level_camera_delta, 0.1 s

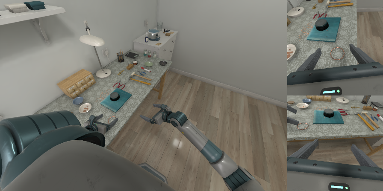R 36 646 412, -58 57 58, 71 0 71, 128. L -252 665 363, 20 62 76, 97 0 -26, 110. Camera 734, 0 75 66, 100 0 0

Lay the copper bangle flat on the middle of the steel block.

R500500500 L501502491501500500500
